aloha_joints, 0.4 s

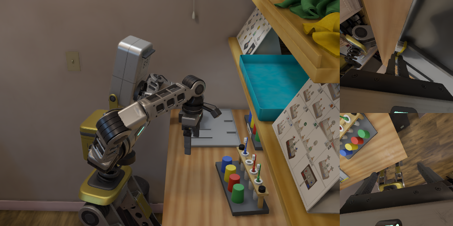R joints 152 34 -118 91 -41 101 -130, 368 -167 1230, 0 0 -100, 0 -100 0, 110. L joints 91 105 -120 72 -44 98 -104, 176 518 868, -8 -77 -64, 87 26 -42, 8. Torso joints 389. Base. Camera 633 -1291 1932, -26 85 -46, 96 29 -1
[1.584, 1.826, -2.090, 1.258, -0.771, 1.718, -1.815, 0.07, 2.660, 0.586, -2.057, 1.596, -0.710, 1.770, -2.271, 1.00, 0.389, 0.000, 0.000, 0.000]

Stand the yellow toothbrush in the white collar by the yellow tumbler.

[1.578, 1.852, -2.008, 1.329, -0.829, 1.733, -1.752, 0.04, 2.660, 0.587, -2.057, 1.595, -0.710, 1.771, -2.271, 1.00, 0.389, 0.000, 0.000, 0.000]
